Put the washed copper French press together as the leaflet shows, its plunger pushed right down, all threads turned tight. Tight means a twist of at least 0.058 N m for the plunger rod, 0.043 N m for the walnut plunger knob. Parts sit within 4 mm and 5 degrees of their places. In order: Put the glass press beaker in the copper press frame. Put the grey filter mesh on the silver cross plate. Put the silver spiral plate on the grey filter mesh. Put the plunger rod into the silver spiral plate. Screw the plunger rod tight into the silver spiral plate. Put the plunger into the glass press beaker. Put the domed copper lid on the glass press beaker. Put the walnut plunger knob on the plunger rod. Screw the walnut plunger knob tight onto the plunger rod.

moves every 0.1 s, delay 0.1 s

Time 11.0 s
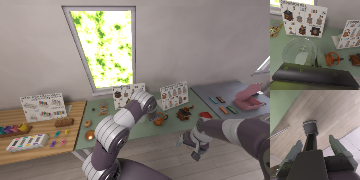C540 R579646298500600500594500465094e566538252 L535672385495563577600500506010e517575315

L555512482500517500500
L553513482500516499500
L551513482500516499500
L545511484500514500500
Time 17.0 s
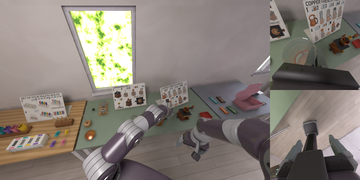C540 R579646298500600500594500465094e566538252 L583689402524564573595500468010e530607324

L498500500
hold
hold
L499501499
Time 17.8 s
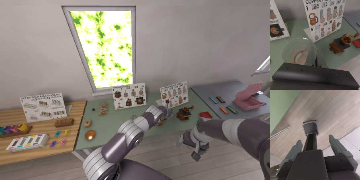C540 R579646298500600500594500465094e566538252 L583694402524564573595500468010e530612324

L499526499
L499525499
L498522498
L498516498
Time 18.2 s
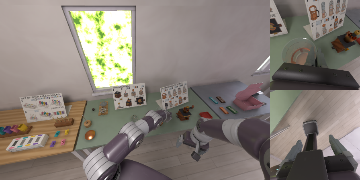C540 R579646298500600500594500465094e566538252 L583705402524564573595500468010e530623324

L499511498
L499505499
hold
hold
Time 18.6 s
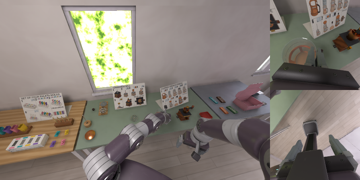C540 R579646298500600500594500465094e566538252 L583709402524564573595500468010e530627324

hold
L498500499
L499502499
L499503499
L499503499
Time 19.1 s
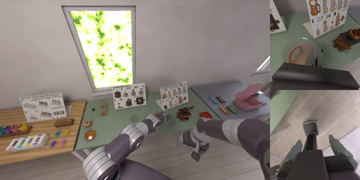C540 R579646298500600500594500465094e566538252 L583710402524564573595500468010e530629324

L498503499
L498503499
L499503499
L499503498
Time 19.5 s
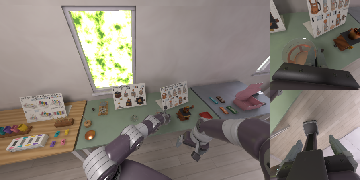C540 R579646298500600500594500465094e566538252 L583712402524564573595500468010e530631323

L499503498
L499503499
L499498499
L498498499
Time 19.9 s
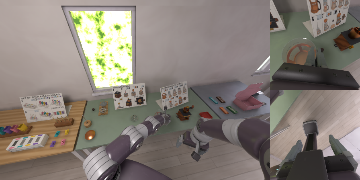C540 R579646298500600500594500465094e566538252 L583713402524564573595500468010e530632324

hold
hold
hold
hold
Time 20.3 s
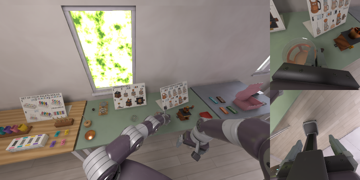C540 R579646298500600500594500465094e566538252 L583713402524564573595500468010e530632323

L499499499500500500522
hold
L498499499
hold
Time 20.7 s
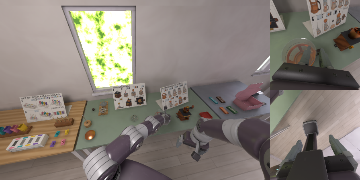C540 R579646298500600500594500465094e566538252 L583713402524564573595500468032e530632323

hold
hold
L498496496
L497492493
L495486488499500501500
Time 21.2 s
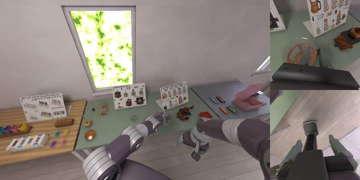C540 R579646298500600500594500465094e566538252 L583713402524564573595500468032e530631323

L492481483
L491472480
L491464478
L492457481
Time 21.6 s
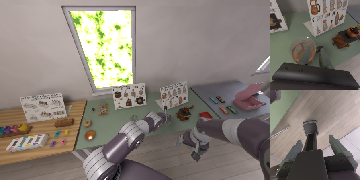C540 R579646298500600500594500465094e566538252 L580705396524565572595500468032e530618322

L493451485500500500540
L495446491500500500540
L497444495500499501540
L498449498500499501540
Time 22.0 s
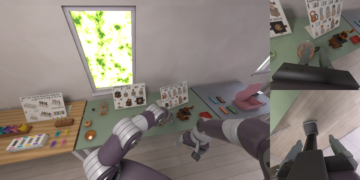C540 R579646298500600500594500465094e566538252 L578682390525564573595500467032e528592317

L498457499500500500540
L498469500500500499540
L499479500500500500526
L499489500
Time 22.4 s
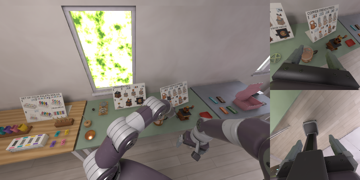C540 R579646298500600500594500465094e566538252 L578668389525564573595500468076e526582315

L499496499500500500500
hold
hold
hold
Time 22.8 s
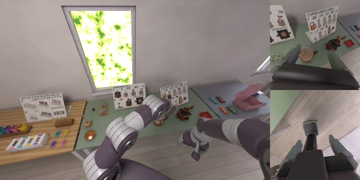C540 R579646298500600500594500465094e566538252 L578665389525564573595500468094e525580314

B504504504
B510510512
B517518521
B524525529
B531532537
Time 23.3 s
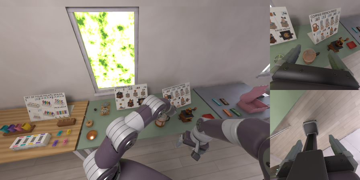C540 R578646299500600501594500465094e565538255 L577665390525564573595500468094e524580317

B536538544
B540543549
B543547553
B545550557
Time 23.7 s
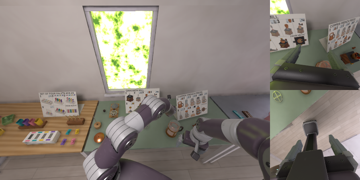C540 R578646298500600500594500465094e565538252 L577665390525564573595500468094e524580315

L498499499 B546551559
B547552559
B547551558
B544548555
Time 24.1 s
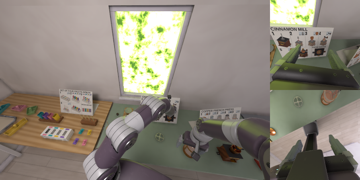C540 R579646298500600500594500465094e565538252 L578665389525564573595500468094e525580315

B541545551
B538541547
B533535541
B527528533
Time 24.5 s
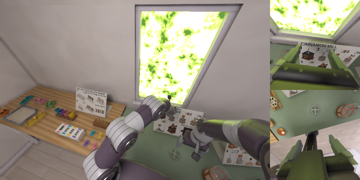C540 R579646297500600500594500465094e565537253 L578665388525564573595500468094e524580315

B521522525
B514514517
B506507508
hold
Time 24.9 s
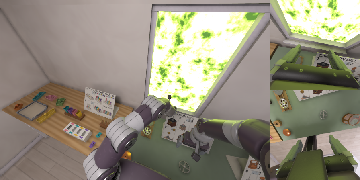C540 R579646297501600500594499465094e567537250 L578665388525564572595500468094e526580312

hold
hold
hold
hold
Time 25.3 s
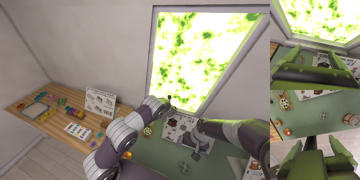C540 R579646298500600500594500465094e566538253 L578665390525564573595500468094e525580315

hold
hold
hold
hold
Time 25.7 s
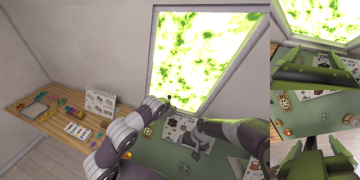C540 R579646298500600500594500465094e566538251 L578665389525564573595500468094e525580314

hold
L494500500498502502500
L487501500495505504500
L478501499491509505500
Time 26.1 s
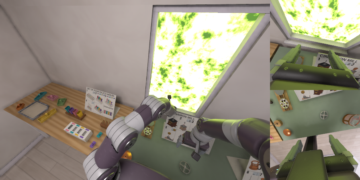C540 R579646298500600500594500465094e566538252 L577665389525566571594501466094e524579316

L471501499488513505500
L465503500489518502500
L461508500490520499500
L462518498493517498500
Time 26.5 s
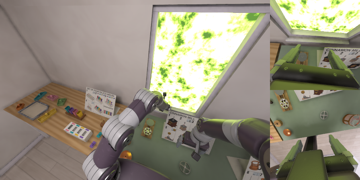C540 R579646298500600500594500465094e566538252 L565667389535576554584499447094e511575319

Re500499501 L468527498497513497500e466535498
Re500498501 L477537499499510497500e477542500
Re500498501 L483544500499507498500e485545504
Re500498501 L486549500499505499500e489548504
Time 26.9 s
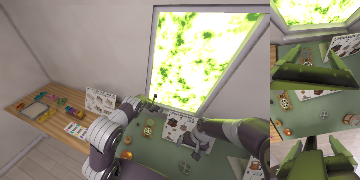C540 R579646298500600500594500465094e567537253 L554680389547577543573493432094e501591320

L487551500500503499500
L487552499502503498500
L486552500503503498500
Re500499501 L486551500505502498500e491552499
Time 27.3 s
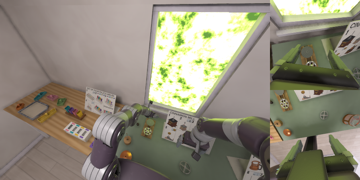C540 R579646298500600500594500465094e566537252 L548702389551576540569492428094e496613320

Re500499502 L487550501506501498500e492550499
Re501499502 L489544501507501499500e493545497
Re500499501 L490536501507501499500e494538498
Re500499501 L492525500506500499500e496526499
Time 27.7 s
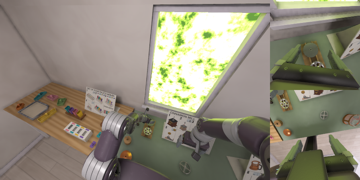C540 R579646298500600500594500465094e567536253 L544722390553572544567497425094e494631320

Re500499501 L495516500e498517500
L497508500502500500500e500509500
Le500504500
hold
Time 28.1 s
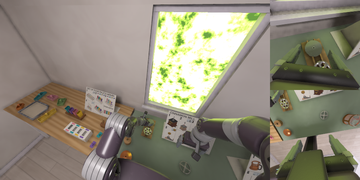C540 R579646298500600500594500465094e567536253 L542728390554570547566499425094e493636320

hold
hold
L500499499
L501499499
hold
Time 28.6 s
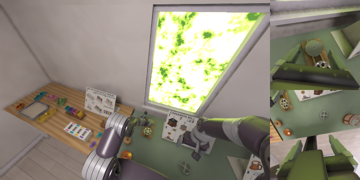C540 R579646298500600500594500465094e567536253 L542728390554570547566500425094e493636320

hold
hold
L503503501
L506507505
Re500500501 L511513510501499500500e510513512
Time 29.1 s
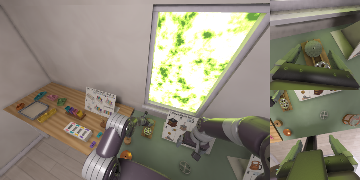C540 R579646298500600500594500465094e567536253 L544730392554570547566499425094e494638321

Re500500502 L515517513e513517516
Re500499501 L516521513e513521516
Re500499501 L513521511e511522513
Re500499501 L507519506e507520508
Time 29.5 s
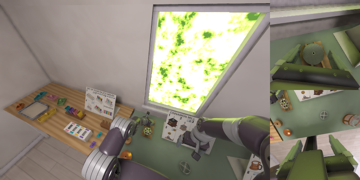C540 R579646298500600500594500465094e566536253 L549737397554569548567500426094e498644326

L503515502
L501511500
L500506499
hold
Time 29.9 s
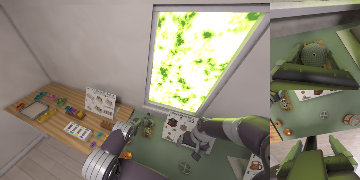C540 R579646298500600500594500465094e567536253 L551744398554569548567500426094e500652329

L500500500
hold
L499499499500500500490
hold
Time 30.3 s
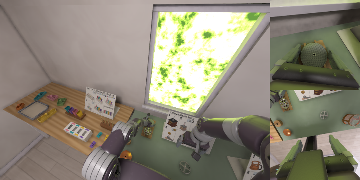C540 R579646298500600500594500465094e567536253 L551744398554569548567500426092e500652328

hold
hold
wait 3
Le502497503
Le503494505
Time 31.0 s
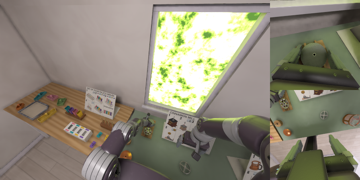C540 R579646298500600500594500465094e567536253 L550744398554569548567500426087e500652329

L500497499
L500493499
L500487499
L500481498
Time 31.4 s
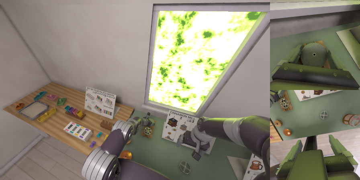C540 R579645298500600500594500465094e566536252 L551741398554569548567500426087e501647330

L500472497
L501465496500501500500
L502458494
L504454492500502500500
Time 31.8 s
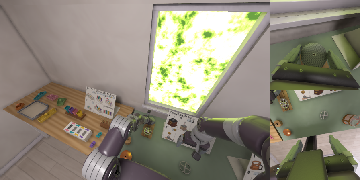C540 R579645298500600500594500465094e566536252 L551730397554569548567500425087e501637330

L506453488499503500500
L508457483499505500500
L511465475499506500500
L515474467500508500500
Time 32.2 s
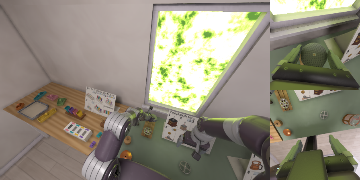C540 R579645298500600500594500465094e566536253 L553711392556569546563500422087e502618328

L519485460500510500500
L522493453499512500500
L524498449499513500500
L524499448500513500500
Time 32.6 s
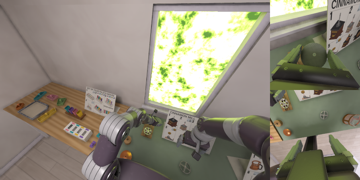C540 R579645298500600500594500465094e566536253 L563706372562570536550501413087e506608320

L523500448500513500500
L523500448499513500500
L523501448499513499500
L522504448499512499500
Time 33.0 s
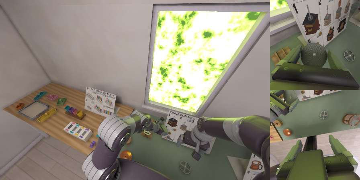C540 R579645298500600500594500465094e566536253 L573706351568570524533501406087e510606312

L521509450500512500500
L521514453500512500500
L520521454500511500500
L518526456499511499500
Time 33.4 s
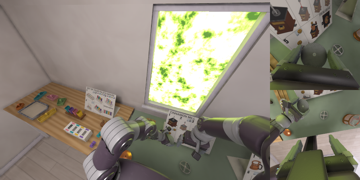C540 R579645298500600500594500465094e566536253 L581711334570570515519501402087e515608306

L517529457499511499500
L517531457500510500500
L517531457500510500500
L516531457500510500500
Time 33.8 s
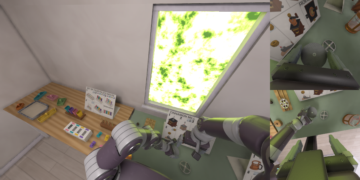C540 R579645298500600500594500465094e566536253 L589724317571570504505500400087e521619300

L514527462500509499500
L512523467500508499500
Re500499500 L508517475500506500500e511516492
Re500499500 L505512483500504500500e511510496
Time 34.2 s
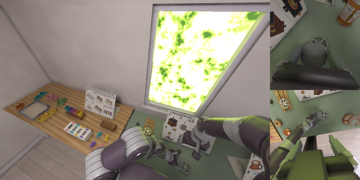C540 R579645298500600500594500465094e566536253 L596735302571570495493500400087e525631294

L502506491e507505498
L500502496
hold
hold
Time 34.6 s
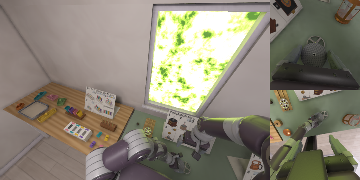C540 R579645298500600500594500465094e566536253 L597737299571570493490500400087e529634293

hold
hold
L498499500
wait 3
L502500499
L506501498
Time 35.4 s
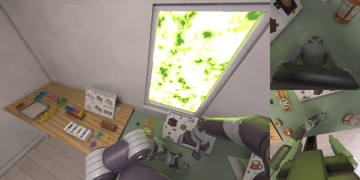C540 R579645298500600500594500465094e566536253 L597737299571570493490500400087e529634293

L512502497
L518502496
Re500499500 L521503496e514508498
Re500498500 L521504496e515508498
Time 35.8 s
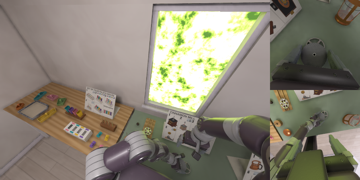C540 R579645298500600500594500465094e566536253 L602738298571570493490500400087e531637292

L518504496
L513503497
L507502498
L503501499
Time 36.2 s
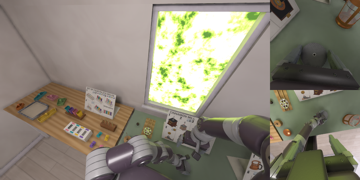C540 R579645298500600500594500465094e566536253 L611741297571570493490500400087e535641291

hold
hold
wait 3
L498500500
L498501500
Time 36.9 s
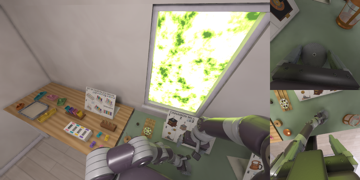C540 R579645298500600500594500465094e566536253 L611741297571570493490500400087e535642290

L499502500
L499502499
L498503499
L499503500
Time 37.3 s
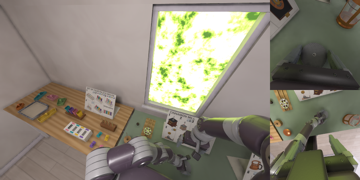C540 R579645298500600500594500465094e566536253 L611743297571570493490500400087e535643290

L499503500
L498504500
L499504499
L499503499
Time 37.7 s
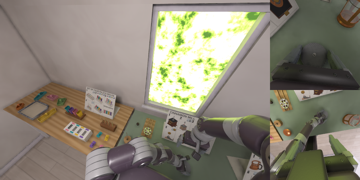C540 R579645298500600500594500465094e566536253 L611745297571570493490500400087e535646290

L498503499
Re500499500 L499503500e504502502
L499503500
L498502500500500500500
